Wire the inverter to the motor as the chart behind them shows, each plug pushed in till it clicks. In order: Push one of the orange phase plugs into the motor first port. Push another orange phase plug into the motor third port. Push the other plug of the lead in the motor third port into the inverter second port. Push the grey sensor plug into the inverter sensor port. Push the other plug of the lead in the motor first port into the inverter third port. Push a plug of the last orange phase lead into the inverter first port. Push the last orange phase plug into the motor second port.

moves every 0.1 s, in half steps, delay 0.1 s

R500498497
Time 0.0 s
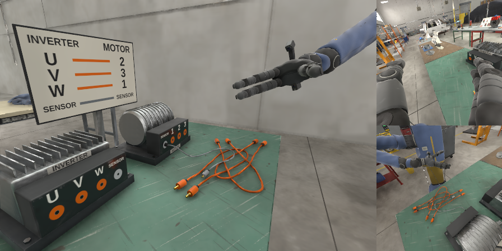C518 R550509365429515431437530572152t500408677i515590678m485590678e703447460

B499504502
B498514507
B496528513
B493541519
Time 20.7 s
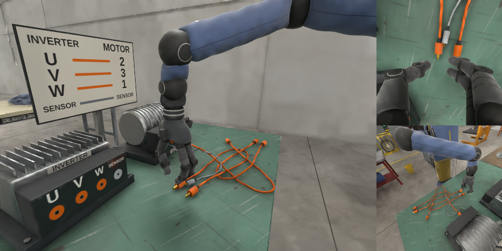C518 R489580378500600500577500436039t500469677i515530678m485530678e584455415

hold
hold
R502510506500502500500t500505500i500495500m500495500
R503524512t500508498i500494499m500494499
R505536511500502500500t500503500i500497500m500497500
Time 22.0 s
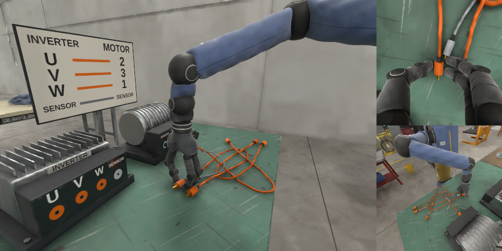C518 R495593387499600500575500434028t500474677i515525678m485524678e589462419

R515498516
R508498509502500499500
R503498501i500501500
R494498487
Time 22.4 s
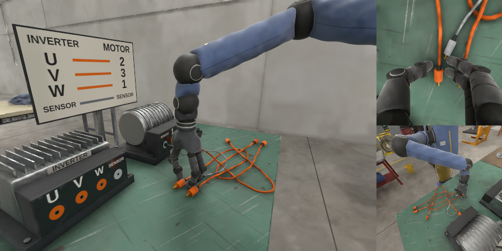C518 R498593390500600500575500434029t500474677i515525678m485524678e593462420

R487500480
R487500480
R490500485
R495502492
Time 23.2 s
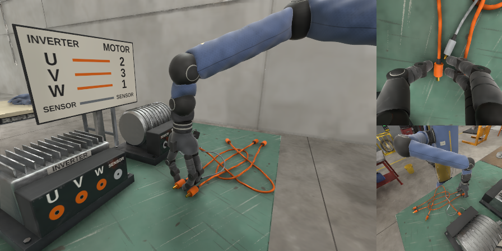C518 R496593387500600500575500434028t500474677i515525678m485524678e589462419

Rt500505500i500495500m500495500
hold
Rt500505500i500494500m500495500
Rt500505500i500495500m500495500
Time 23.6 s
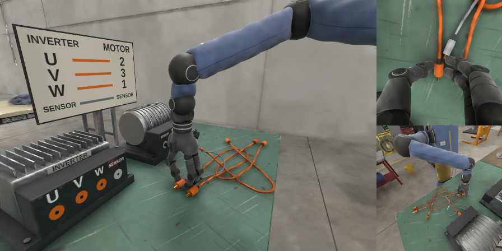C518 R495593387500600500575500434021t500478677i515522678m485521678e589462419

Rt500499500i500495500m500501500
R501502497t500499500i500495500m500501500
Ri500498500
Rt500513495i500493497m500491497
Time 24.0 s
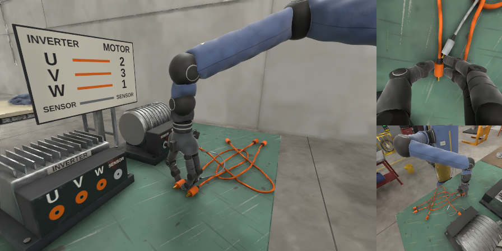C518 R495593387500600500575500434019t500478677i515517678m485520678e589462419

Rt500524490i500485494m500482494
Rt500531485i500479490m500476490
Rt500528486m500475490
Ri500480491m500476490
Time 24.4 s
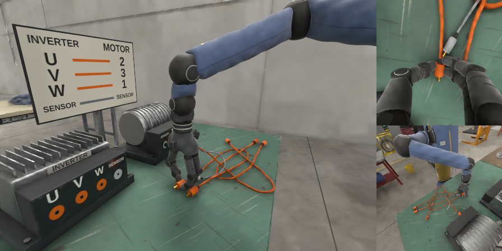C518 R495593387500600500575500434012t500482675i515514677m485520678e589462419

hold
hold
R503472501502500503500
R502442503505502508500
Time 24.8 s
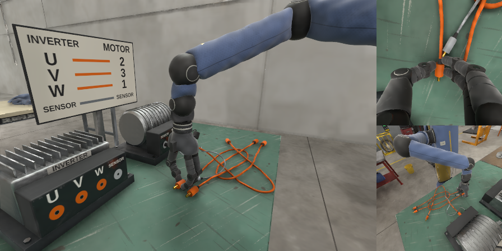C518 R495593387500600500575500434012t500482675i515514677m485520678e589462419

R506406506515512524500e565448513
R510386505523524540500e593444519
R513376509526530552500e608452521
R511380514523532554500e603464517
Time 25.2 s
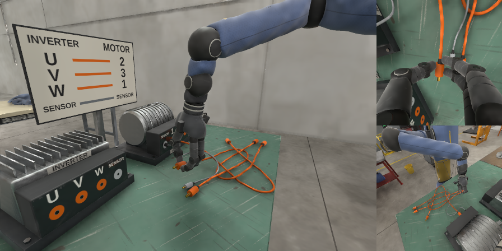C518 R496573389480597513565524428012t500482675i515514677m485520677e602453421

R513386527513534544500e589466510
R512390542505534530500e579466505
R515398561497534518500e572470502
R520410577495532510500e568478502
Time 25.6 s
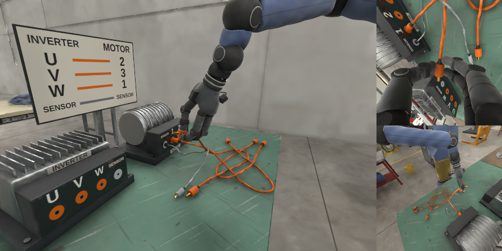C518 R498549397459586529536545418012t500482675i515514677m485520677e621444423

R526428593494534509500e567488505
R529446602493534507500e561502506
R530466611494534506500e558512509
R530482614495534508500e551520510
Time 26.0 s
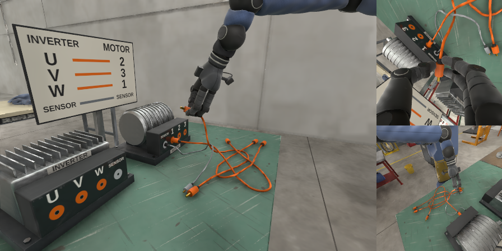C518 R504536417461586534512541410012t500482675i515514677m485519677e635441424

R528498615496534509500e545526512
R528510615496534509500e539532513
R526528612496534509500e530540514
R520544606494534509500e519544514
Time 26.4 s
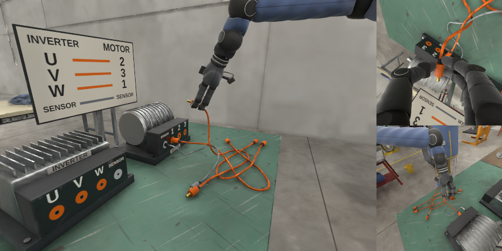C518 R509537439464585538491538408012t500482675i515514677m485519677e644445426

R511564592482532502500e485546514
R504582581470532490500e451544512
R495592563458532479500e410540507
R488594545452530473500e377536500
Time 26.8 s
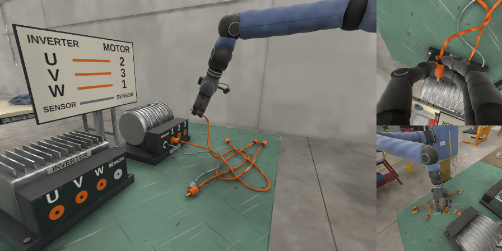C518 R513553461475592531466522408012t500482675i515514677m485519677e642453428

R485592528456524471500e358522488
R486586519463516471500e355528481
R486570509475508480500e388536484
R490552504488502489500e430538490
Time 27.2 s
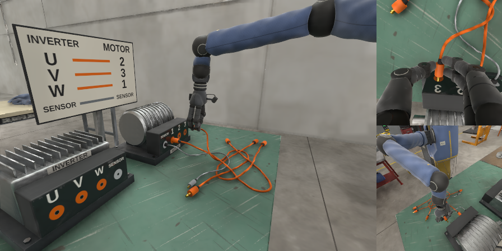C518 R510572467497600503455502411012t500482675i515514677m485519677e616459427

R498528501e466522495
Re483516499
hold
hold
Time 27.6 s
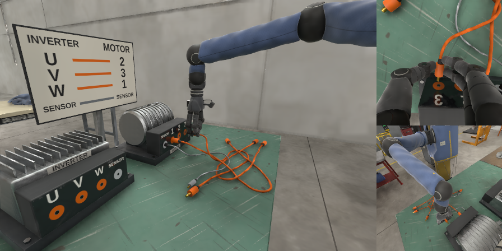C518 R510578467500600500454500411012t500482675i515514677m485519677e607463426

hold
hold
R498496497
R494496499500498500500
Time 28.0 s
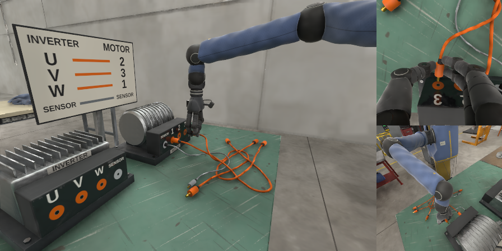C518 R510578467500600500455500411012t500482675i515514677m485519677e607463426

R491496501
R489496502500496500500
R490496504
R490498504
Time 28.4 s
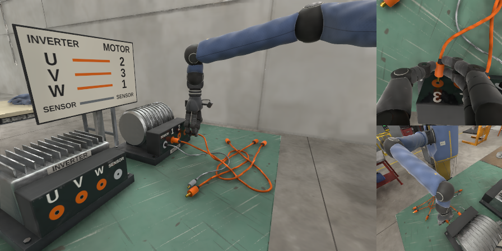C518 R508578468500600500456500410012t500482675i515514677m485519677e605463425

R490498504
R489496502
R489496502
R491496501
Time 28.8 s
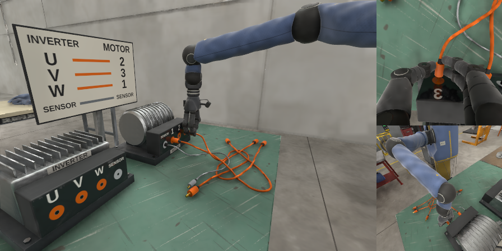C518 R506578469500600500456500410012t500482675i515514677m485519677e602464424

R489494502
R489494502
R488496503
R488496503
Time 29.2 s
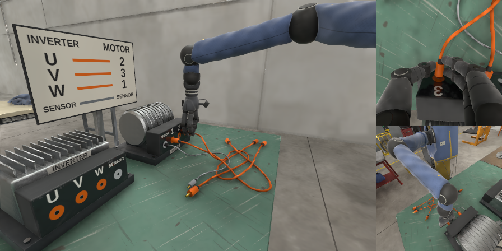C518 R504578470501600500456500410012t500482676i515514677m485519678e599464424

R488494503
R488494503
R486494504
R484494505
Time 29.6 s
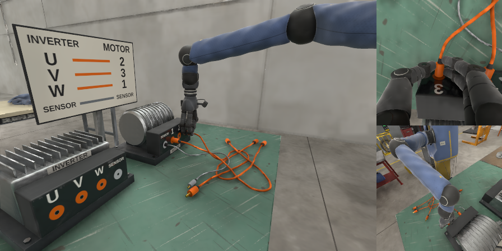C518 R503579471501600500456500410012t500482675i515514677m485519678e597465423

R489496502
R496494498
R501494497
R504494495500500500500
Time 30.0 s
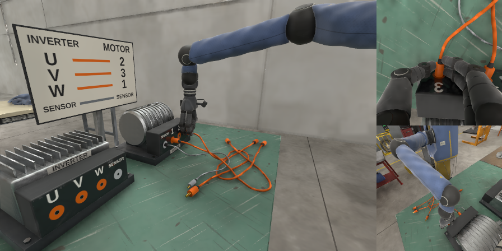C518 R502578471501600500457500410012t500482676i515514677m485519678e596465423

hold
R503494493
hold
hold
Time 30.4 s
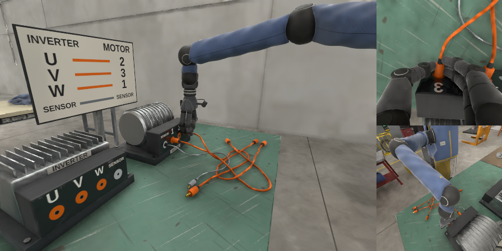C518 R502578471501600500457500410012t500482676i515514677m485519678e597465423

R502496496
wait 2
R502494496
Rt500526487i500482492m500478491
Rt500513493i500493496m500488495
Rt500496499i500508500m500503499
Rt500487501i500515501m500510500
Rt500486502i500516502m500511501
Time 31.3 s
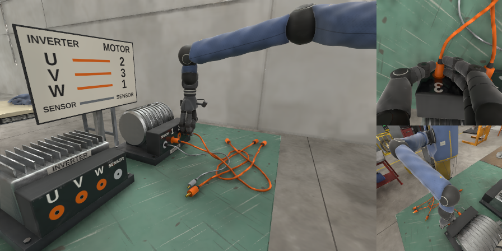C518 R502578471501600500457500410015t500481675i515516676m485520677e597465423

Ri500510502
Rt500497501i500503501m500503501
hold
Rt500501500m500499500
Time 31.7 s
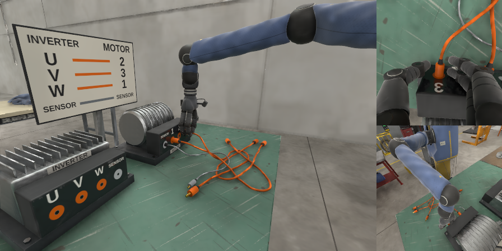C518 R502578471501600500457500410040t500468677i515530678m485530678e597465423

hold
R504488495501500502500
R511464491504500502500
R524444485510500508500
R538442478519498514500
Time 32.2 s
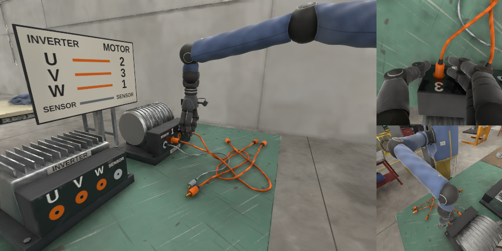C518 R503576471500600501457501410039t500469677i515530678m485530678e600463424

R551448472526496519500
R550456463531494523500
R541470441534484524500e637516522
R531484421538474523500e629544520
